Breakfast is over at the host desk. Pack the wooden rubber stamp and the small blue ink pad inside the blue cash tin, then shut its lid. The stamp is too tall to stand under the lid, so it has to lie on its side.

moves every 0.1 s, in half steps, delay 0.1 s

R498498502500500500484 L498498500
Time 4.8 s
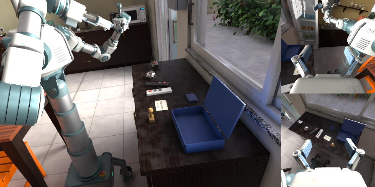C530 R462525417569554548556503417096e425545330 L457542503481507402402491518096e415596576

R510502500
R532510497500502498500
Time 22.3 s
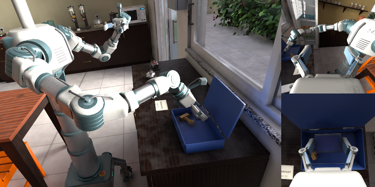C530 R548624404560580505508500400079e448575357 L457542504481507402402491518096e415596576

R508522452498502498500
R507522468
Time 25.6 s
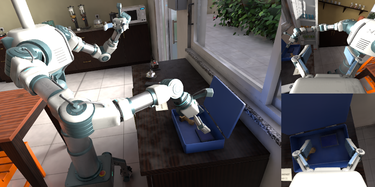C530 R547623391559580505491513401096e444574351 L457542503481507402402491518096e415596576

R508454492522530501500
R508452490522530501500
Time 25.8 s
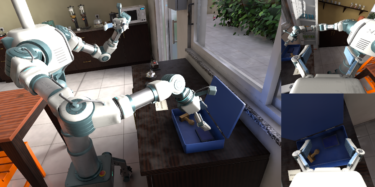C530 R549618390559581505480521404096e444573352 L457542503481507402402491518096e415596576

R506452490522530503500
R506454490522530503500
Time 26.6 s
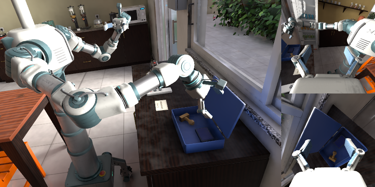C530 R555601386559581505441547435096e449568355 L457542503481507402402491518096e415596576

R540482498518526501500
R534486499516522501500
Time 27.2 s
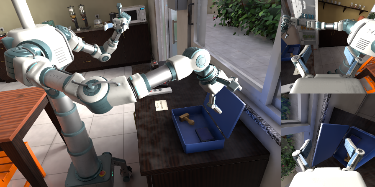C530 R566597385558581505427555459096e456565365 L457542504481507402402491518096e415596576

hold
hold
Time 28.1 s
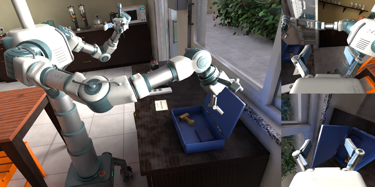C530 R568599385558581505427555459096e457565366 L457542503481507402402491518096e415596576

R524538505500502500500
R504528502502504498500
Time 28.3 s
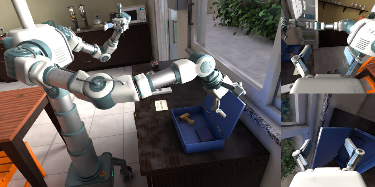C530 R571603385558581505427555460096e459565371 L457542503481507402402491518096e415596576

R480512499504506496475
R460496494506508494500
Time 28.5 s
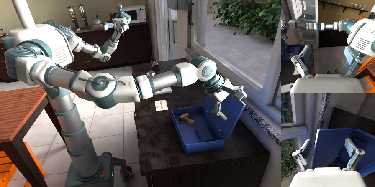C530 R571606386559581505426556461095e460566373 L457542504481507402402491518096e415596576

R448482494508510492460
R442482492510512494469
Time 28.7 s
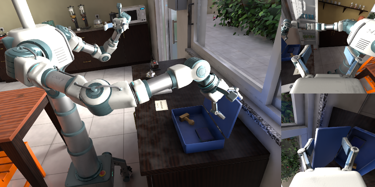C530 R567604386562579505427559465074e456569367 L457542504481507402402491518096e415596576

R446484490510514496477
R446484492514514493500
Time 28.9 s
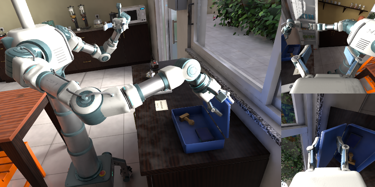C530 R560603385564577505427562471048e451571360 L457542504481507402402491518096e415596576

R440488494516516491484
R432500493516516489500
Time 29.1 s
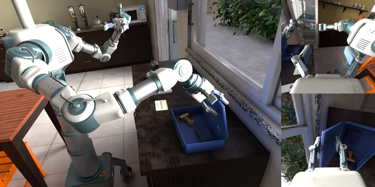C530 R555602384566575505428566479039e446573354 L457542503481507402402491518096e415596576

R428510495517516487489e436516445
R430526495515512485500e434514449
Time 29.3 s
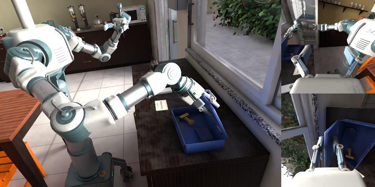C530 R547602384570571505430570487024e440575348 L457542503481507402402491519096e415596576

R434536495511508484503
R440548496507504486500
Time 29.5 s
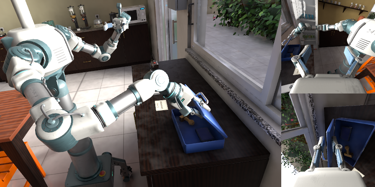C530 R540605383575566505434575493022e432576342 L457542503481507402402491518096e415596576

R448554496503500486504
R458556498500500488500
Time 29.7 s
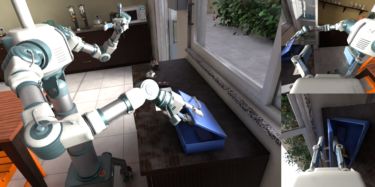C530 R534611383578562506438578496027e425578338 L457542503481507402402491518096e415596576

R466554499500500490500
R476546499500500490500
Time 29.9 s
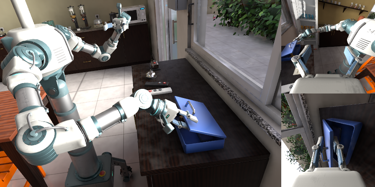C530 R530617382581559506441581496028e420580336 L457542503481507402402491518096e415596576

R480538499500500492500
R480524501
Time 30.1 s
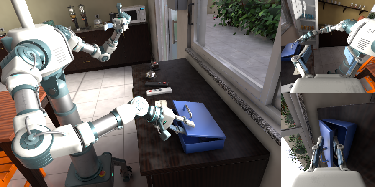C530 R528623382583556506444583496028e417583335 L457542503481507402402491518096e415596576

R478512501500500498503
R474504499e480510497
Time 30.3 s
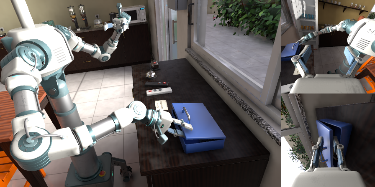C530 R526625382583555506445583496028e415584335 L457542503481507402402491518096e415596576

R468500499e474514497
R470496499e476512497
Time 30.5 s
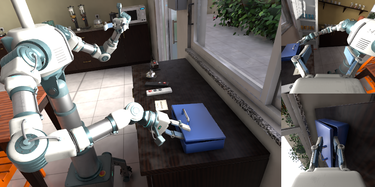C530 R523626382583555506445584496031e412585334 L457542503481507402402491518096e415596576

R476496499e482508497
R486498499
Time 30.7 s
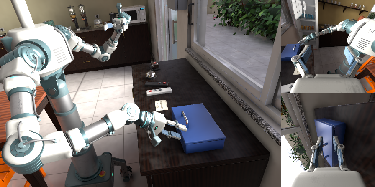C530 R520626382583555506445584496031e409586334 L457542503481507402402491518096e415596576

hold
hold
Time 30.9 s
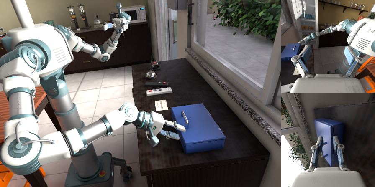C530 R519626381583555506445584496031e408586333 L457542503481507402402491518096e415596576

R498496502
R496494502
R486478501e492500496
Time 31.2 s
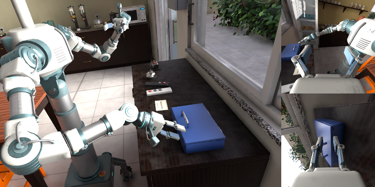C530 R519626381583555506445583496031e408586333 L457542503481507402402491518096e415596576

R476460499500500500540e484494489
R468440499500500500540
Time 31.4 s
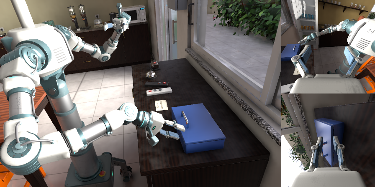C530 R518624382583555506445584496031e407586333 L457542503481507402402491518096e415596576

R468424499500500500540
R470416499500500500540
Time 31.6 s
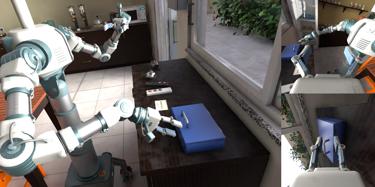C530 R515619381583555506445584496041e405584331 L457542503481507402402491519096e416596576

R474418499500498500538
R480428501
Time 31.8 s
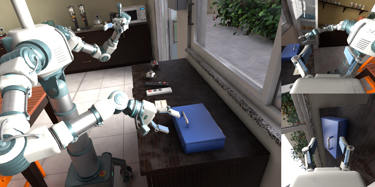C530 R512610381583555506445583496078e404578328 L457542503481507402402491518096e416596576

R486442501e500464488
R490466502
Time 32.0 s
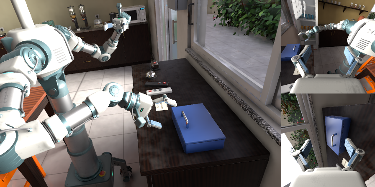C530 R510602381583555507445583496096e403573326 L457542503481507402402491518096e416596576

R496486500
hold
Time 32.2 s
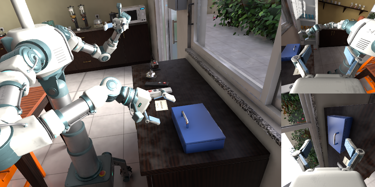C530 R509598381583555507445583496096e403569325 L457542503481507402402491518096e415596576

hold
hold
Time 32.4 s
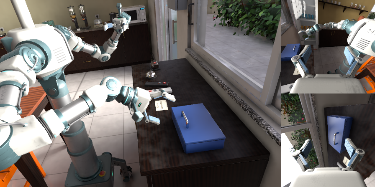C530 R509598381583555507445583496096e403569325 L457542503481507402402491518096e415596576

hold
R496496502
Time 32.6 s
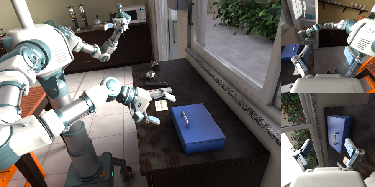C530 R509598381583555507445583496096e403569325 L457542503481507402402491518096e415596576

hold
hold
